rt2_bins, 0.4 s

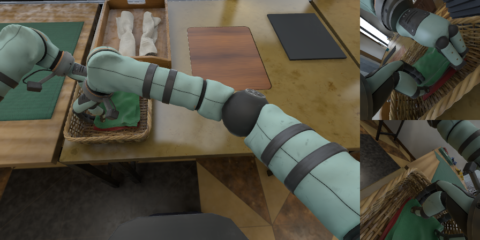R 461 216 41, 0 -4 -100, -1 100 -4, 16, tips 13 25 104, 18 54 105, 3 54 105. L 549 216 40, 0 -3 -100, -1 100 -3, 16, tips 13 -25 105, 17 -54 106, 4 -54 105. Base. Head -3 46. Camera 206 -2 484, 48 -4 -88, -5 -100 2

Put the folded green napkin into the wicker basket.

0 128 128 129 129 128 128 203 128 128 128 128 128 128 128 128 128 128 128 130 129 128 127 203 128 128 128 128 129 128 128 128 128 128 128 128 128 128
